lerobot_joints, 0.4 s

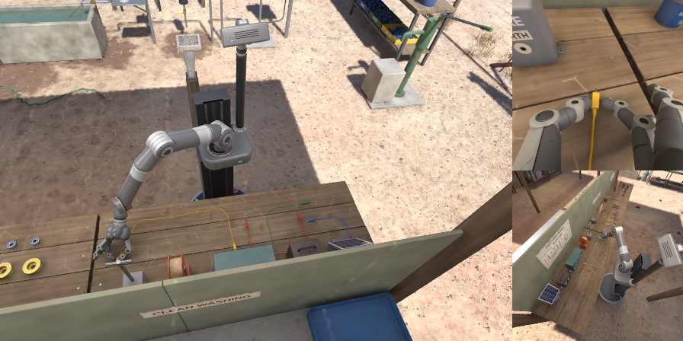R joints 60 58 -11 88 89 39 -48, 452 -650 29, 61 -33 -72, -42 -91 5, 17, tips 0 -23 175, 30 94 177, 0 17 178, -30 101 173. Torso joints 845. Camera 1230 -258 1554, -57 24 -79, 32 94 6
{"j1.pos": 60.4, "j2.pos": 57.7, "j3.pos": -11.2, "j4.pos": 88.3, "j5.pos": 89.4, "j6.pos": 38.6, "j7.pos": -48.2, "grip.pos": 11, "thumb_x.pos": 0.0, "thumb_y.pos": -22.8, "thumb_z.pos": 175.0, "index_x.pos": 30.3, "index_y.pos": 93.6, "index_z.pos": 176.7, "middle_x.pos": 0.0, "middle_y.pos": 17.1, "middle_z.pos": 177.6, "ring_x.pos": -30.3, "ring_y.pos": 100.9, "ring_z.pos": 173.1, "t1.pos": 844.8}

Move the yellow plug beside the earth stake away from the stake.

{"j1.pos": 56.8, "j2.pos": 51.8, "j3.pos": -12.8, "j4.pos": 93.8, "j5.pos": 87.5, "j6.pos": 35.1, "j7.pos": -43.1, "grip.pos": 17, "thumb_x.pos": 0.0, "thumb_y.pos": -26.0, "thumb_z.pos": 175.2, "index_x.pos": 30.3, "index_y.pos": 115.0, "index_z.pos": 164.0, "middle_x.pos": 0.0, "middle_y.pos": 24.0, "middle_z.pos": 177.5, "ring_x.pos": -30.3, "ring_y.pos": 120.5, "ring_z.pos": 160.1, "t1.pos": 844.7}
